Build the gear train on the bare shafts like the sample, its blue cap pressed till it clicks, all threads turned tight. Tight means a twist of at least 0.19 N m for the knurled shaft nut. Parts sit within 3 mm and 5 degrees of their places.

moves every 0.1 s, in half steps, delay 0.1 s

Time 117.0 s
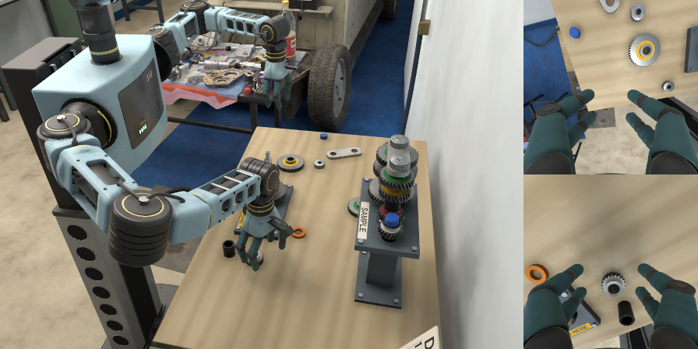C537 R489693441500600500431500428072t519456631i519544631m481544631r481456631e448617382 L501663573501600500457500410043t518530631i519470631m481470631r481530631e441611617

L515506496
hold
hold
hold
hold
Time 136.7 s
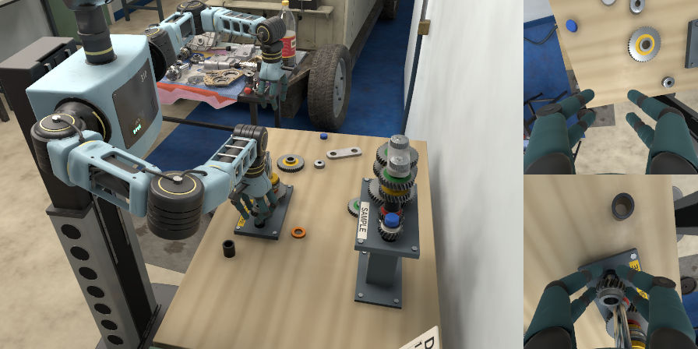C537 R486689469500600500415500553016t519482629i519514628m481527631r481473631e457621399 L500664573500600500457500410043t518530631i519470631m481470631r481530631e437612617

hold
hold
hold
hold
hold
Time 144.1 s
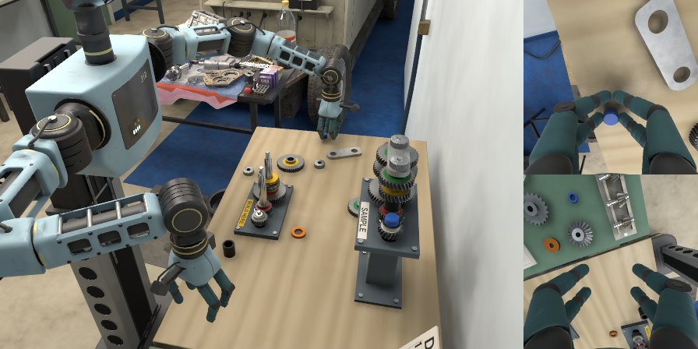C537 R465664384500600500415500553057t519464631i519536631m481537631r481463631e390611366 L546699578500600500457500410001t518510628i519493627m481482631r481518631e475619592

L452422409500518500500
L441426394500520500500
L437432383500524500500
Re501500498 L434434379499528502500e501470498
L436434377499530502500
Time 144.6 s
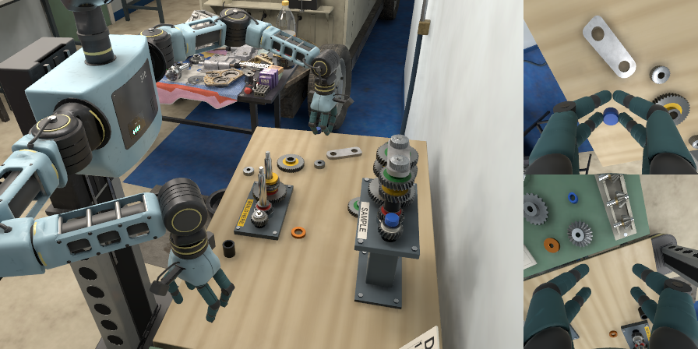C537 R465664384500600500415500553057t519464631i519536631m481537631r481463631e390611366 L538686562501600501447501415000t518510628i519493627m481482631r481518631e471613597

L434436376499532502500
L434436376499532502500
L434436376499534502500
L434436376499536502500
L434438376499536502500
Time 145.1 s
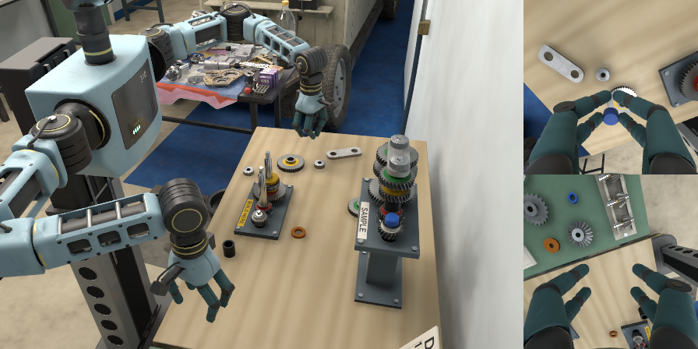C537 R465664384500600500415500553057t519464631i519536631m481537631r481463631e390611366 L526673538501600500430501428000t518510628i519493627m481482631r481518631e474608594

L434436379499536502500e535472444
L434436379499536502500e537468435
L434436379499536502500e537462425
L434438379499536502500e536468420
L434438379500536500500e534468409
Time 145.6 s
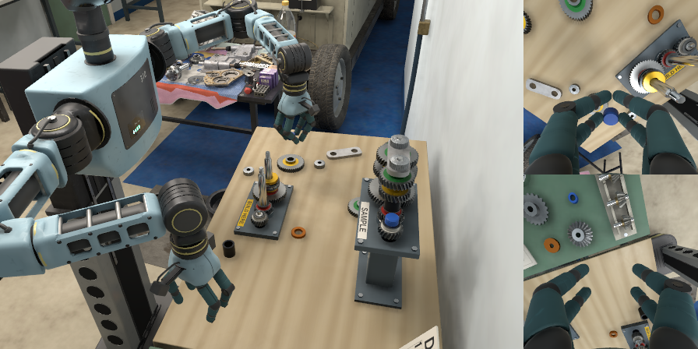C537 R465664384500600500415500553057t519464631i519536631m481537631r481463631e390611366 L513661513501600500415501447000t518510628i519493627m481482631r481518631e480602583

L434436379499534502500e529468405
L434436379499532502500
L434440379499530502500
L434454379500528500500
L435476382498526499500
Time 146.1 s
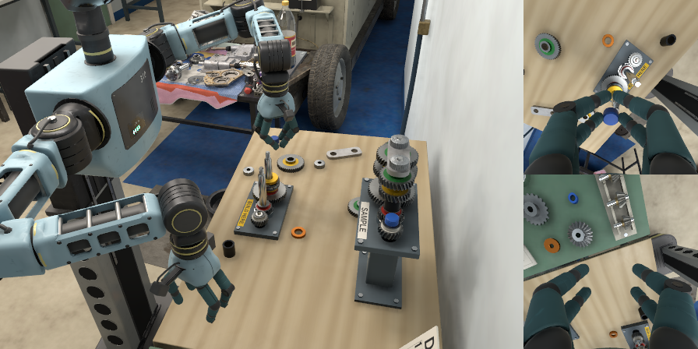C537 R465664384500600500415500553057t519464631i519536631m481537631r481463631e390611366 L501648489500600501405500468000t518510628i519493627m481482631r481518631e486595564

L443518397497524500500
L454558417497520500500
L469600448497514500500
L483628473
L491642491
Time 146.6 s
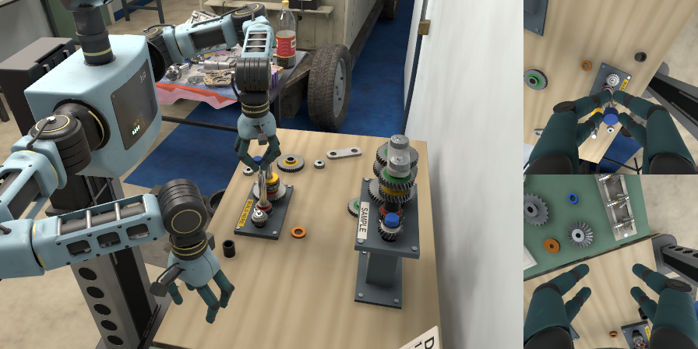C537 R465664384500600500415500553057t519464631i519536631m481537631r481463631e390611366 L490652469500600501401500483000t518510628i519493627m481482631r481518631e488597546

L496644499e507564487
L498626503e504554488
L498600503
L499562504
L499534504
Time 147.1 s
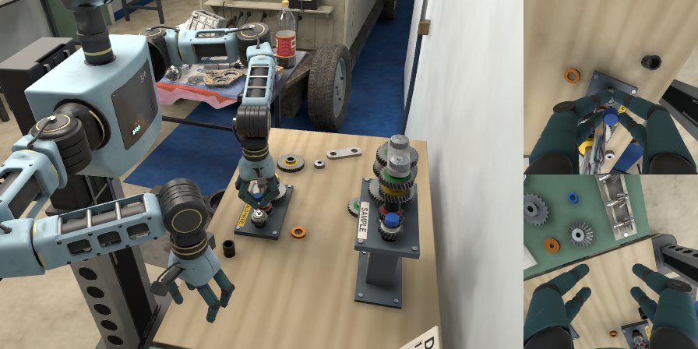C537 R465664384500600500415500553057t519464631i519536631m481537631r481463631e390611366 L489678467500600500401500485000t518510628i519493627m481482631r481518631e489608542

hold
L499504504500500500500
hold
hold
hold
hold
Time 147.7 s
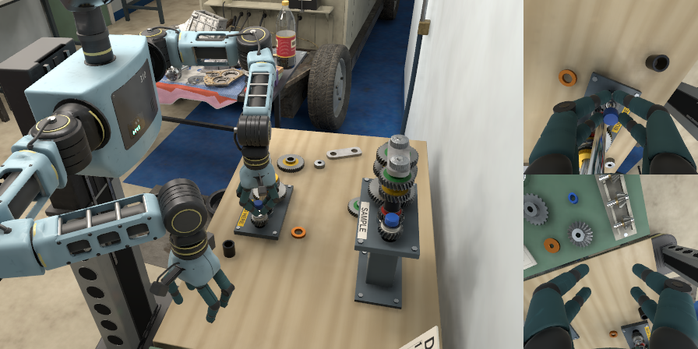C537 R465664384500600500415500553057t519464631i519536631m481537631r481463631e390611366 L489682467500600500401500485000t518510628i519493627m481482631r481518631e489610542

hold
L498498506
hold
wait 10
L499508502
L499516502
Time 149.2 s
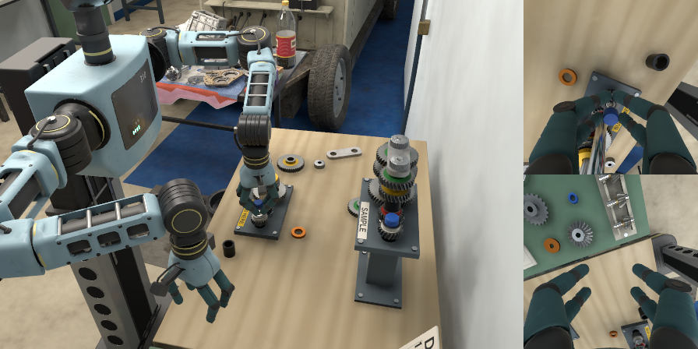C537 R465664384500600500415500553057t519464631i519536631m481537631r481463631e390611366 L489682468500600500401500485000t518510628i519493627m481482631r481518631e489610543

L499524502
L499526502
L499524502
L499522502
hold
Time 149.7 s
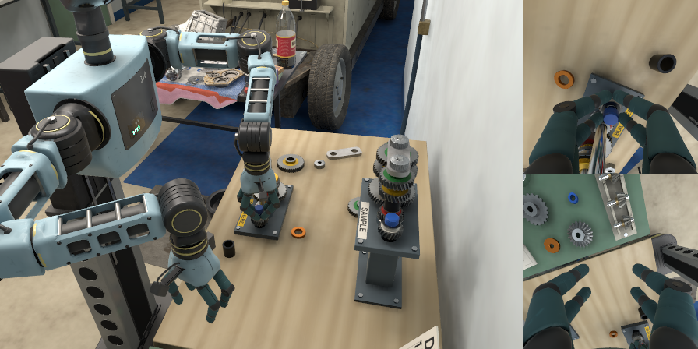C537 R465664384500600500415500553057t519464631i519536631m481537631r481463631e390611366 L490687468500600500401500485000t518510628i519493627m481482631r481518631e489612542

hold
L498502503
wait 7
Lt500503501i500497501m500508497r500491497
Lt500508502i500490503m500501499r500498499
Lt500512502i500485503m500496500r500504500
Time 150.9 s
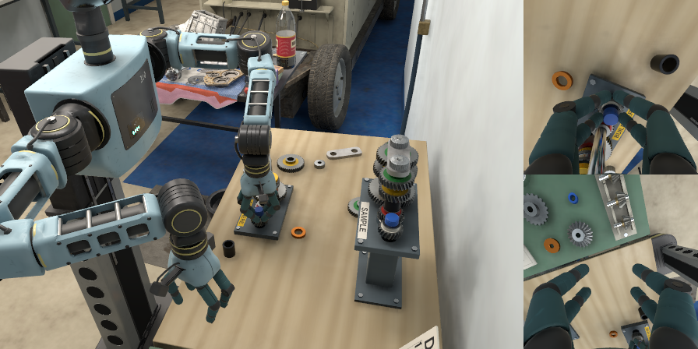C537 R465664384500600500415500553057t519464631i519536631m481537631r481463631e390611366 L489688468500600500401500485003t518511629i519492628m481482631r481518631e489613542

Lt500510502i500486503m500495500r500505500
Lm500495501r500505501
Lm500497500r500503500
Lr500501500
hold
L499490502
L499482502
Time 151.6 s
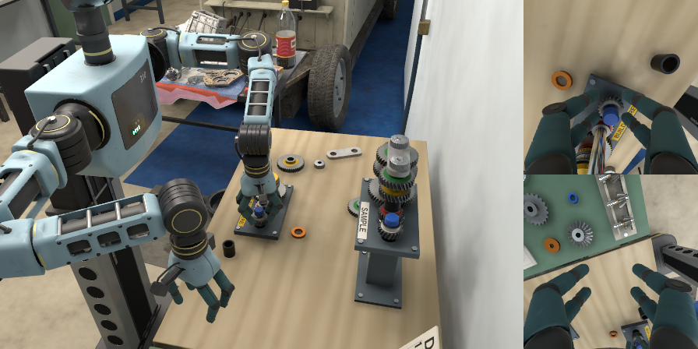C537 R465664384500600500415500553057t519464631i519536631m481537631r481463631e390611366 L489688468500600500401500485029t518522631i519477631m481477631r481524631e489613542

L499472502
L496470502
L489476502
L478484499
L470492498
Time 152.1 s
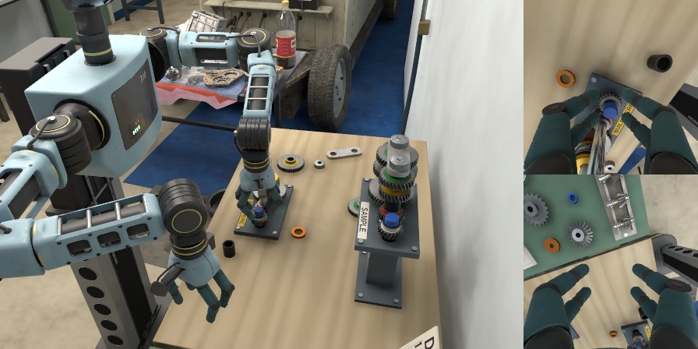C537 R465664384500600500415500553057t519464631i519536631m481537631r481463631e390611366 L489684468500600500401500485029t518522631i519477631m481477631r481523631e489611542

L465498497
L471504499
L483508500
L492512501
L496514502
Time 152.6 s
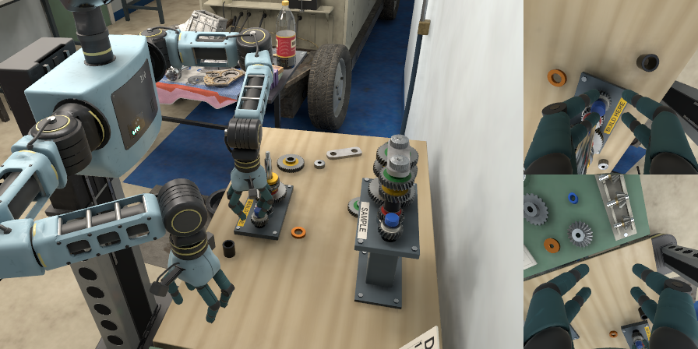C537 R465664384500600500415500553057t519464631i519536631m481537631r481463631e390611366 L484684467500600500401500485029t518522631i519477631m481477631r481523631e489611541

L499514502
L499514502
L499516502m500500501
L498518503
L498520503
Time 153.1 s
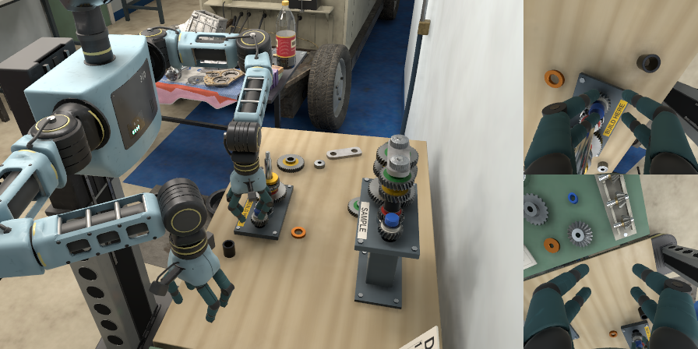C537 R465664384500600500415500553057t519464631i519536631m481537631r481463631e390611366 L484685467501600500401501485029t518522631i519477631m481477630r481523631e489611541

Lm500500502
L498510503
L498500503m500499503
L498498503
Lm500499503
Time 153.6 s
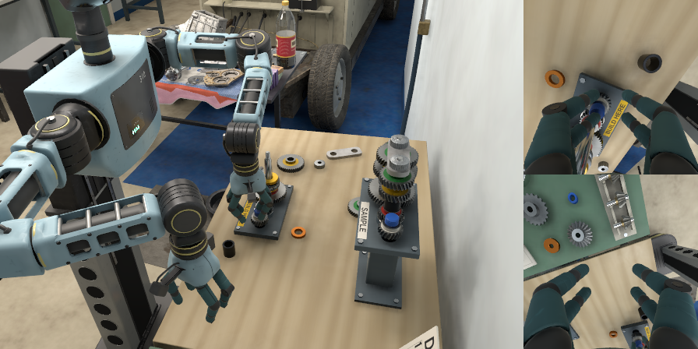C537 R465664384500600500415500553057t519464631i519536631m481537631r481463631e391611366 L484686467501600501401502485029t518522631i519477631m481477630r481523631e488611540

hold
hold
hold
hold
R501506523t500499499i500501500m500501500 L498498503
R501514547 L498490503m500499500
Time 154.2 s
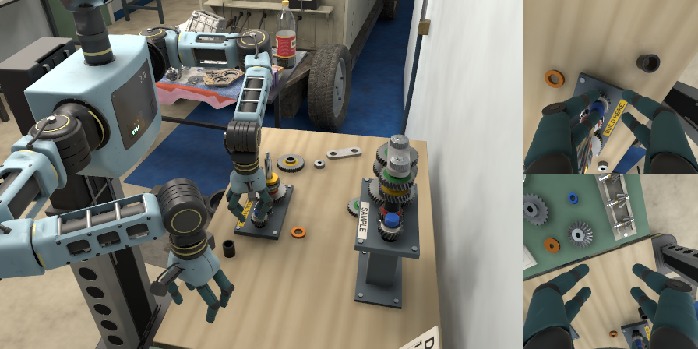C537 R465664384500600500415500553057t519464631i519536631m481537631r481463631e390611366 L484685467501600500401501485029t518522631i519477631m481477632r481523631e489611541

R502524583t500499500 L498470503
R502532610 L500444503m500500499
R503538630 L500410503
R501542639e580504501 L499382504e498472506
R502544642e593504508 L499364509e494432515
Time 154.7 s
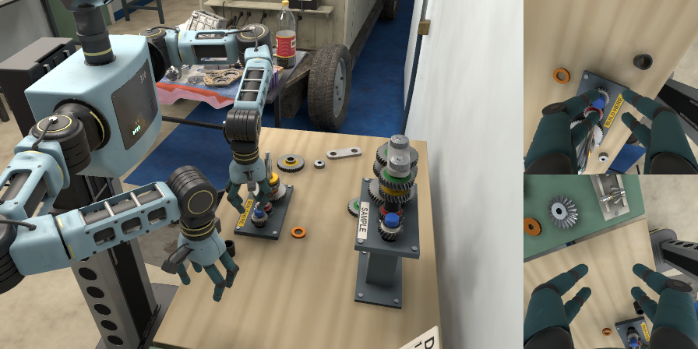C537 R466670402500600499415500553058t519462631i519537631m481537631r481463631e397612366 L484676467500600500401500485029t518522631i519477631m481477632r481523631e489608542

R503544640 L500360520500496500500e492428524
R503544640 L505372548500492500500
R503544640 L509390576500488500500
R503546640 L514426607500486500500
R503550633 L518460629502484501500
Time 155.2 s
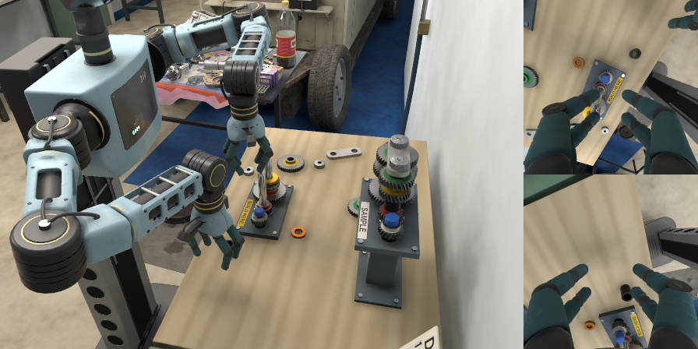C537 R467678426499600499415500553058t519462631i519537631m481537631r481463631e418613369 L485653472501600499402500482029t518522631i519477631m481477632r481523631e488596549

R500552606 L519492642502480501500
R501550574 L520512647502478501500
R500536542 L518522646502478501500
R498522520501500498500 L518526646502478501500e445526635
L518528646502476501500e433524627
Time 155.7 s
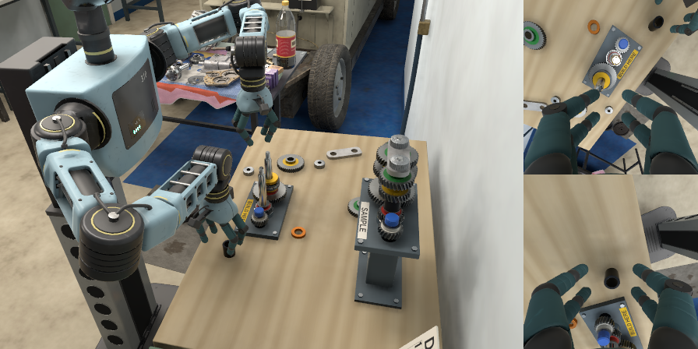C537 R467688446499600499415500553058t519462631i519537631m481537631r481463631e436619377 L489650501501600499405500468029t518522631i519477631m481477632r481523631e483597575

L520528647503476500500
L520528647503476500500
L518528646503476502500
L518528646502476501500
L518528646502478501500
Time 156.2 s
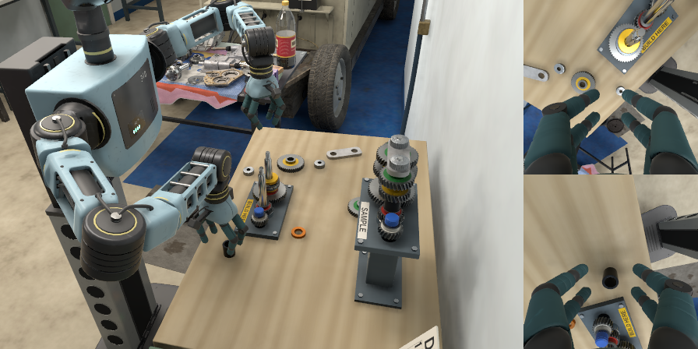C537 R467689447500600500415500553058t519462631i519537631m481537631r481463631e437620378 L494655529500600499412500453029t518522631i519477631m481477632r481523631e468602600

L518528646503480500500
L518528646503480500500
L518528646503482500500
L519528642503484500500
L516524622503486500500
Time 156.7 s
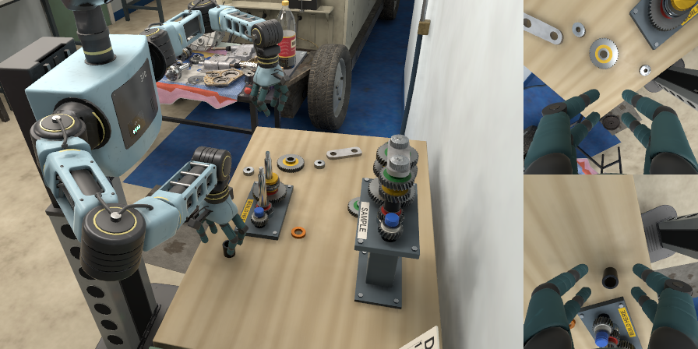C537 R467689447500600500415500553058t519462631i519537631m481537631r481463631e437620378 L498661558500600499419500442029t518522631i519477631m481477632r481523631e447609614

L511520597
L504512562
L501506533
hold
hold
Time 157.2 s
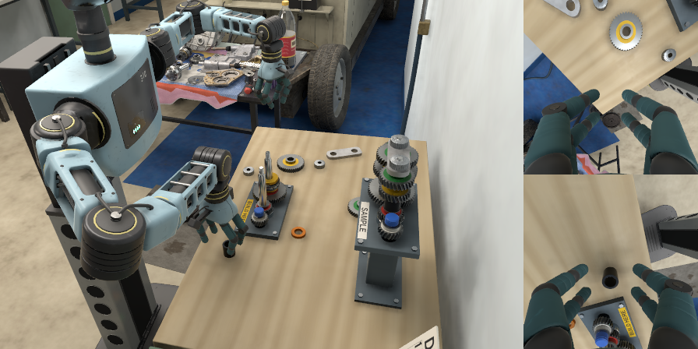C537 R467689447500600500415500553058t519462631i519537631m481537631r481463631e437620378 L500664573501600499422500438029t518522631i519477631m481477632r481523631e437611617

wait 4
L498498496
hold
L498498496
hold
hold
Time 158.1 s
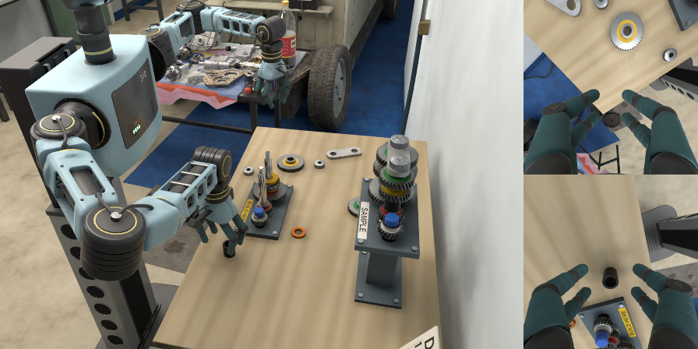C537 R467689447500600500415500553058t519462631i519537631m481537631r481463631e437620378 L500664573501600500422500438029t518522631i519477631m481477632r481523631e437611617

R498518499t500512500i500488500m500488500r500512500
R498536499
R498544499t500512500i500488500m500488500r500512500
R500540497t500513500i500488500m500488500r500512500
R498526499t500511500i500489500m500488500r500511500
Rt500503499i500496499m500495499r500505499
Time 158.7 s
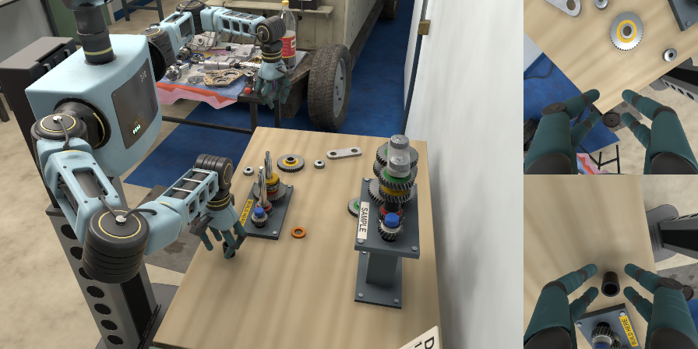C537 R467695447500600500415500553032t519476631i519525631m481525631r481476631e437623379 L500664573501600500422500438029t518522631i519477631m481477632r481523631e437611617

Rt500505498i500491498m500491497r500510497
Rt500506497i500489496m500487495r500514495
hold
hold
Ri500498499
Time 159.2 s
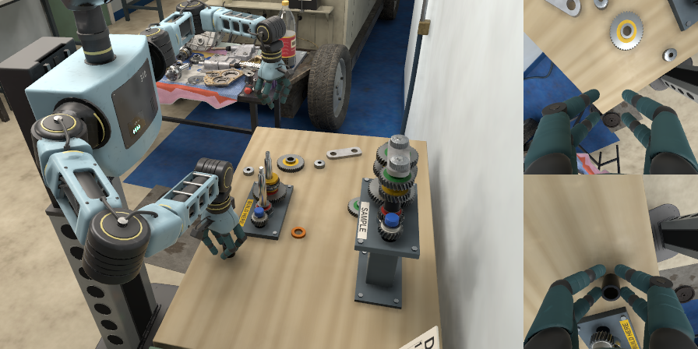C537 R467696447500600500415500553008t519487629i519511628m481520631r481480631e437623379 L500664573501600500422500438029t518522631i519477631m481477632r481523631e437611617

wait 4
R498498499
R498484499e501486496
R500462503
R508428513500496500500
R517398527500490500500
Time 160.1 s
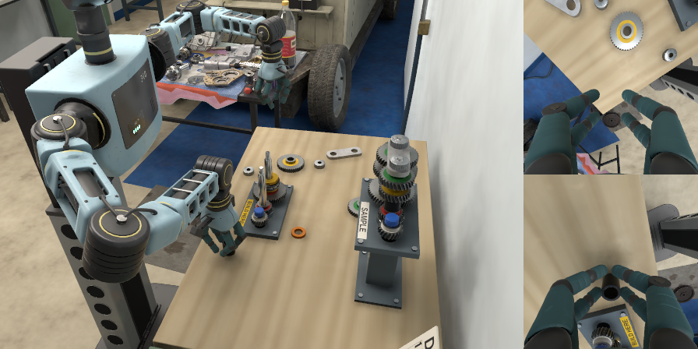C537 R468693447500600500415500553004t519488628i519509627m481520631r481480631e437622379 L500664573501600500422500438029t518522631i519477631m481477632r481523631e437611617

R531382547500484500500
R542378562500478500500
R551382573500474500500 L498500499
R555386581500472500500e572448571 Le501500498
R557388585501472498500e569446582
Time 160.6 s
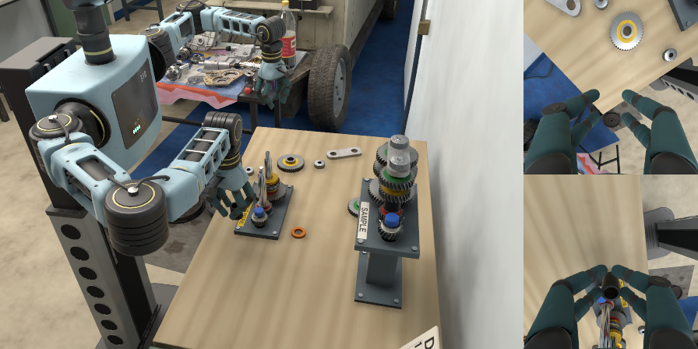C537 R475671457500600499409500542004t519488628i519509627m481520631r481480631e446614385 L500664573501600500422500438029t518522631i519477631m481477632r481523631e437611617

R558392586503472500500
R557402585503476500500
R553416580503478500500
R542452565
R531484547501490498500
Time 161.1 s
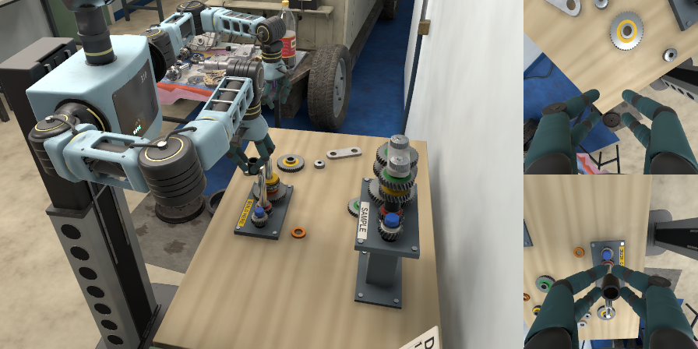C537 R487651474499600500403499526004t519488628i519509627m481520631r481480631e458604401 L500664573501600500422500438029t518522631i519477631m481477632r481523631e437612617

R517504524
R507508510
hold
hold
hold
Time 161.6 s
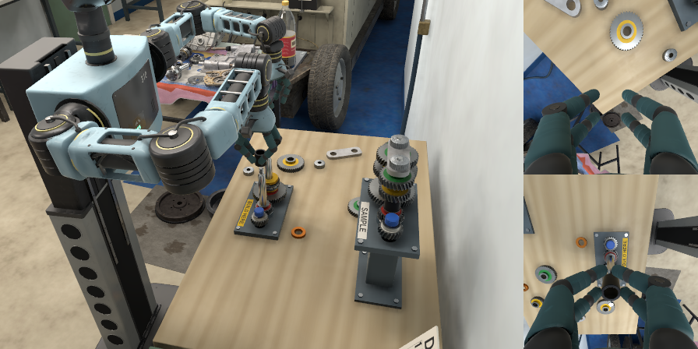C537 R490651479500600500403500523004t519488628i519509627m481520631r481480631e462603408 L500664573501600500422500438029t518522631i519477631m481477632r481523631e437612617

hold
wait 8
R498510499
R498520499
R498530499
R498534499
